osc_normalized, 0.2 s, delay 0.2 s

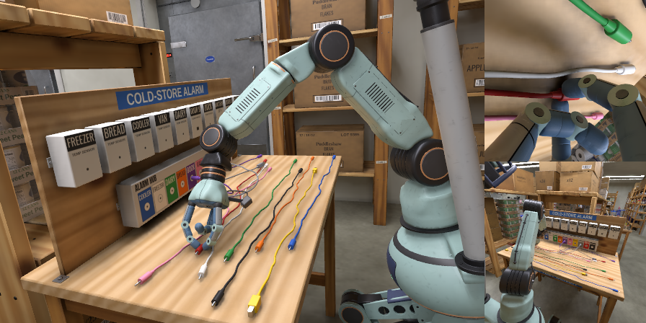R 449 350 11, -1 57 -82, 0 82 57, 17, tips 0 29 102, 11 -1 141, -11 0 142. Base. Camera 103 909 371, 37 -89 -26, -93 -36 -8

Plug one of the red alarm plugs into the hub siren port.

[0.038, -0.099, 0.097, 0.000, 0.000, -0.170, 0.69, 0.000, 0.000, 0.000, 0.000, 0.000, 0.000, 0.000, 0.000, 0.000, 0.000, 0.000, 0.000]
